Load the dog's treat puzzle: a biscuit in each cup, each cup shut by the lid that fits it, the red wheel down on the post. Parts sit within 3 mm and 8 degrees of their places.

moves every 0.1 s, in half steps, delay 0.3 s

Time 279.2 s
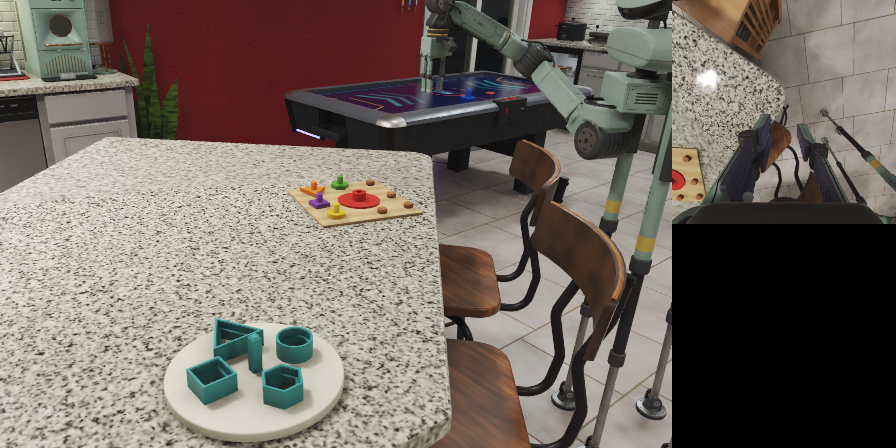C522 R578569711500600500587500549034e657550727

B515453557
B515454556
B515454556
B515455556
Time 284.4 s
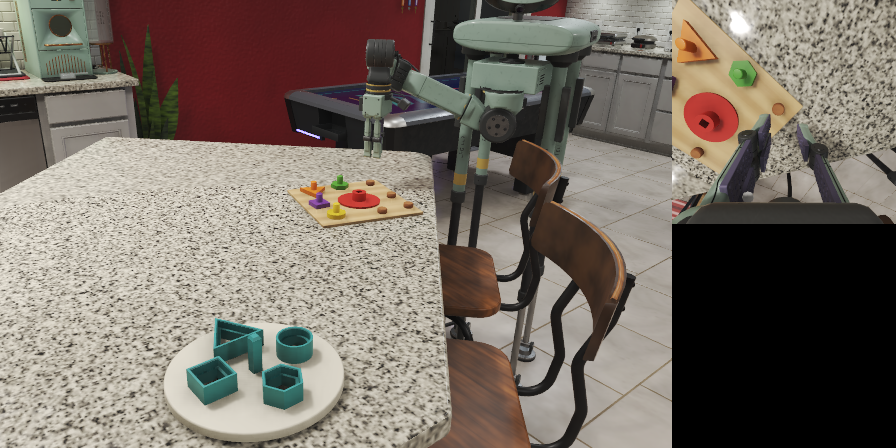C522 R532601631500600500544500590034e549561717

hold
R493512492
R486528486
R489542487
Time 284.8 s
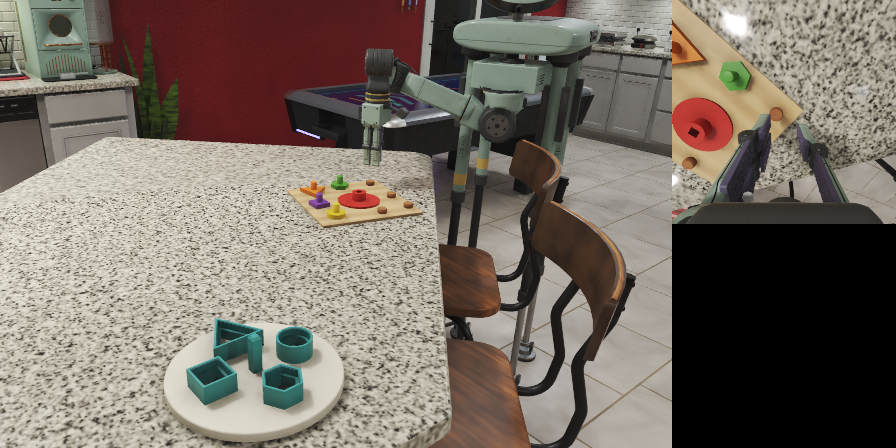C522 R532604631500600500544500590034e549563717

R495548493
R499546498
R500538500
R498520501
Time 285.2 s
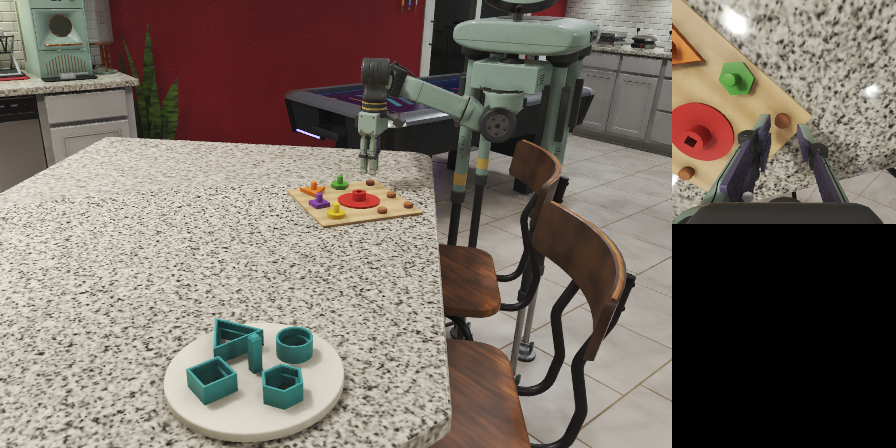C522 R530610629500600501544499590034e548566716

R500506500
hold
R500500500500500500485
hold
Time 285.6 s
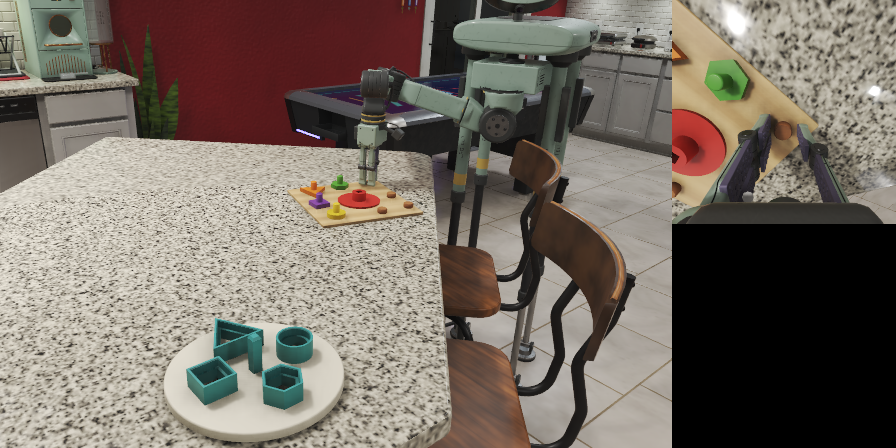C522 R530617629500600500544500590034e547569716

hold
hold
hold
hold
hold
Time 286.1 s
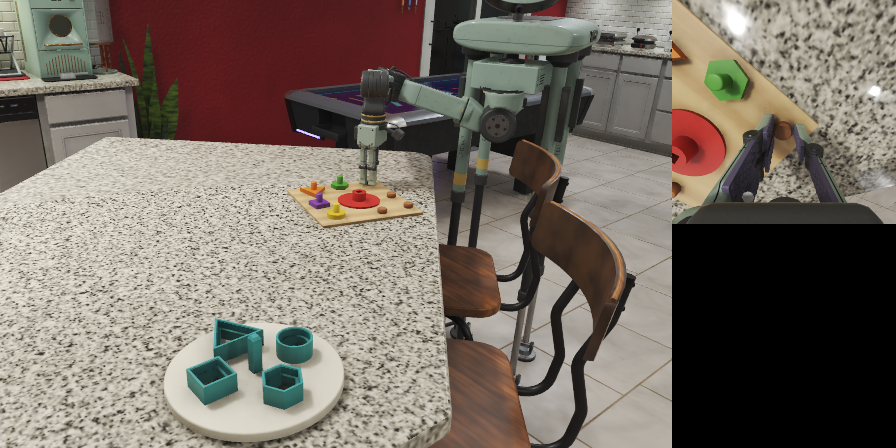C522 R530617629500600500544500590021e547569716

hold
R500480500
R500458500
R500434500
R500416500
R500400500
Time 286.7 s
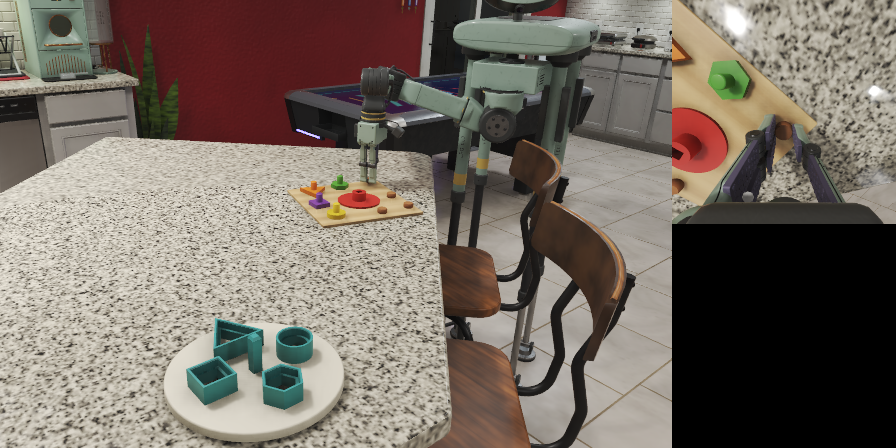C522 R530614629500600500544500590021e547569716

R501398502
R497398503
R488400509
R469412525
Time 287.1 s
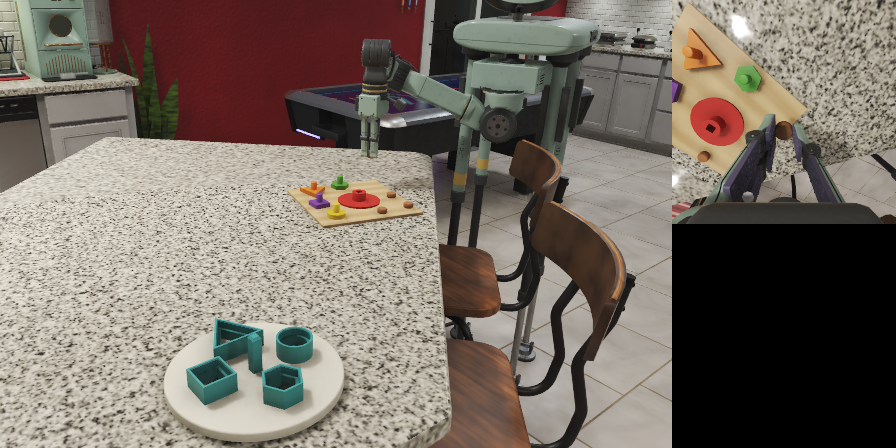C522 R530595629500600500544500590021e549561714

R450430541
R436456555
R426480563
R421496566
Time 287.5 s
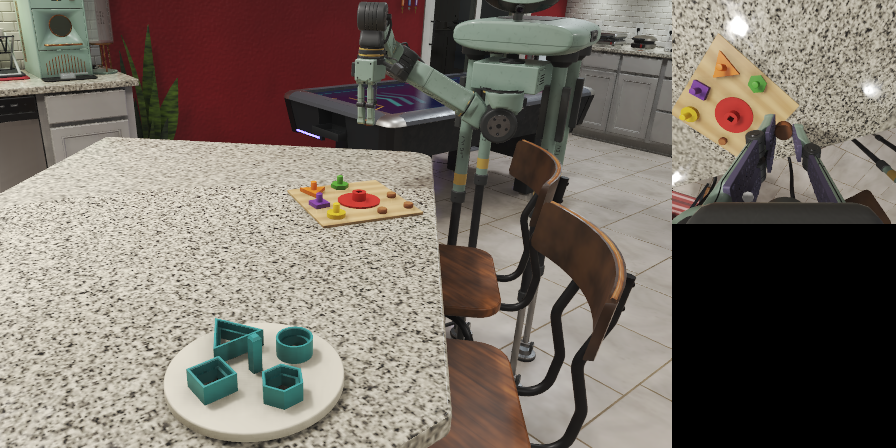C522 R524573634500600500544500590021e554550710

R421502568e503500518
R422502565e505496513
R431500559e503496503
R445500545e503498497
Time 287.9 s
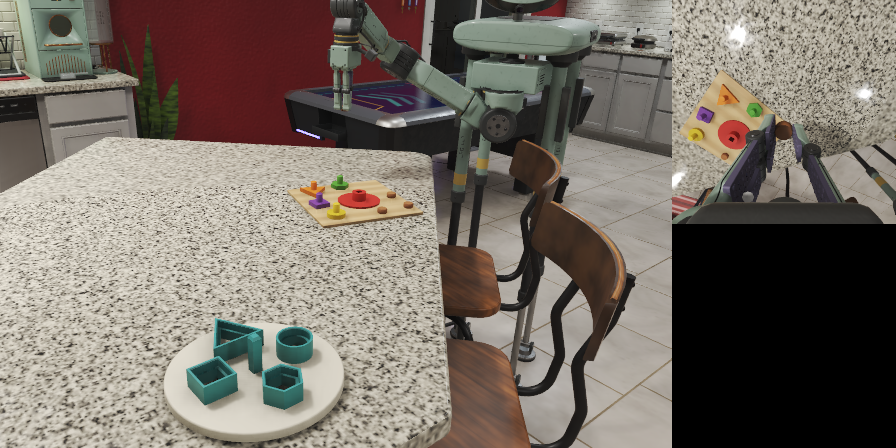C522 R509570646501600500544500590021e554551712

R462502530
R481500516
hold
R500500500
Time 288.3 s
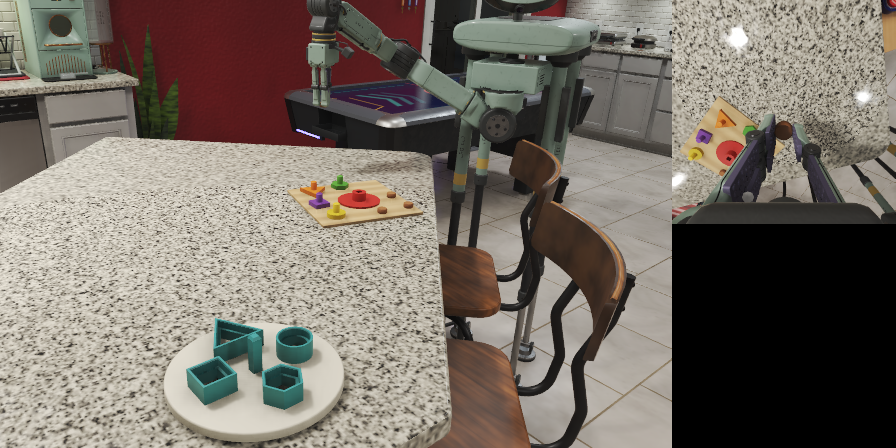C522 R496570658501600500544500590021e554550713

hold
hold
hold
R500500500498500501500
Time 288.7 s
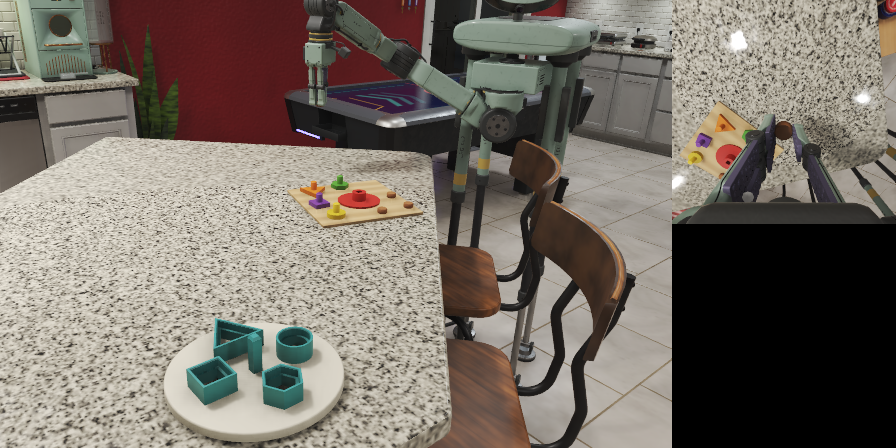C522 R495570659500600500544500590021e554550713

B500502500
B499505499
B499509498
B499512498
B499514497
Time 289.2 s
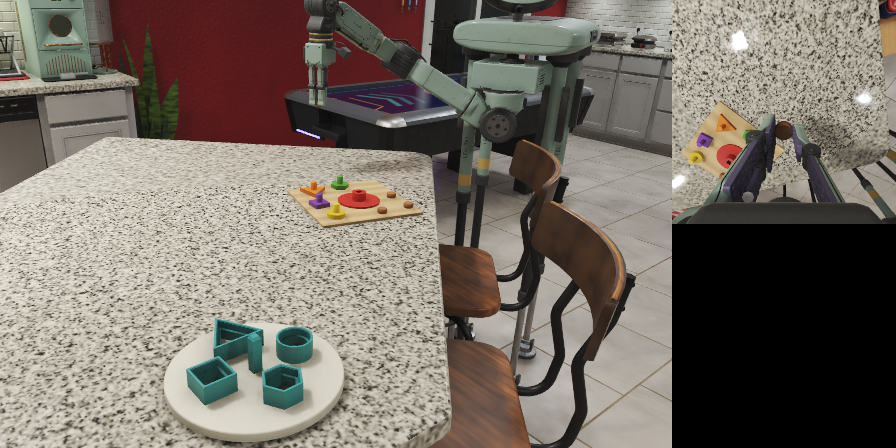C522 R495571659500600500544500590021e555550713

B498516496
B498519495
B497522495
B497525495
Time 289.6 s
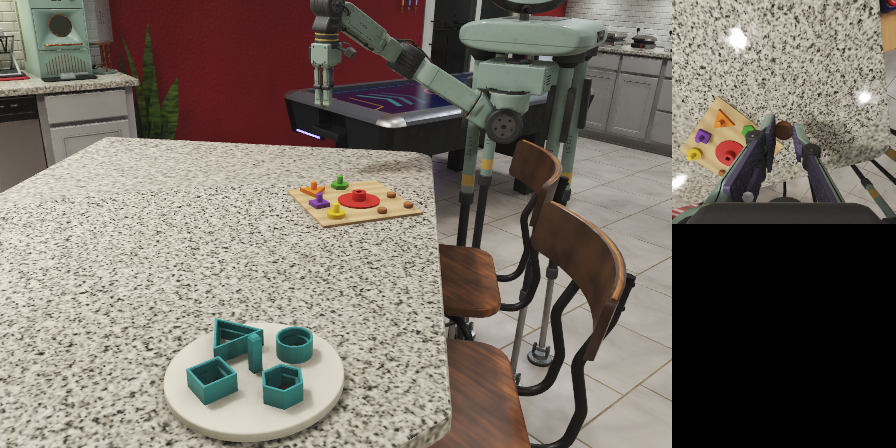C522 R500570658500600500545500589021e560550712

B497527495
B497529494
B497531493
B497533492
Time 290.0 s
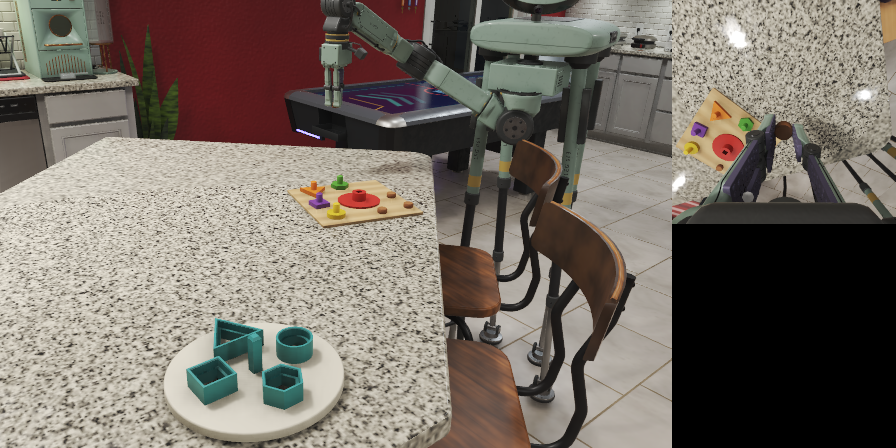C522 R508570656500600500546500589021e569550709

B496535492
B496537492
B496539492
B496540492
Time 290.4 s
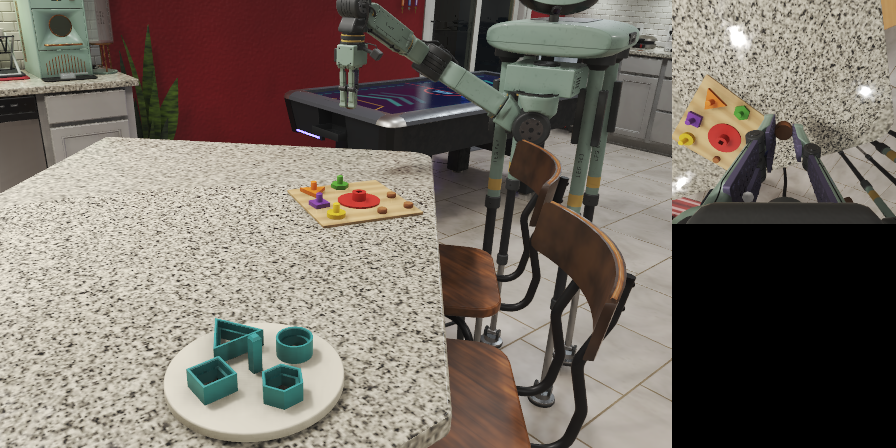C522 R519570653500600500548500588021e581550705

B496541491
B496542491
B496543490
B495545490
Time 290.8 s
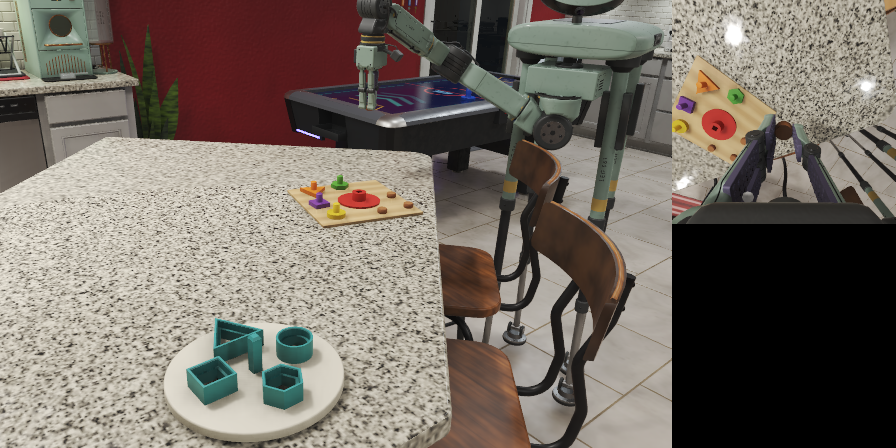C522 R532570649500600500551500586021e596550699

B495545490
B495545491
B495546490
B495546490
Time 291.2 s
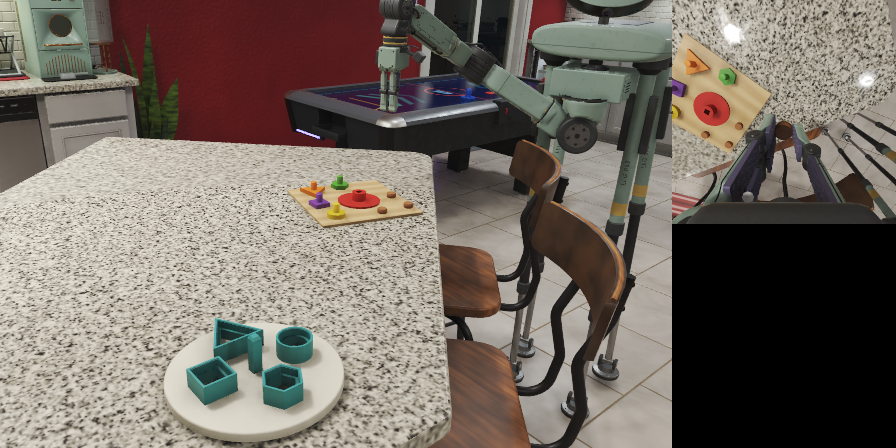C522 R547570645500600500553500585021e612550693

B496545490
B496545490
B496545490
B495545490
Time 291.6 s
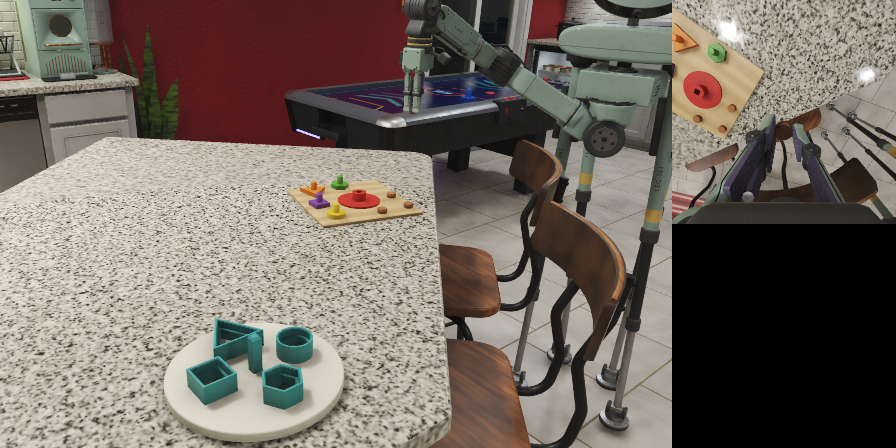C522 R560570640500600500555501583021e624550688

B495544490
B495543491
B496541491
B496540491
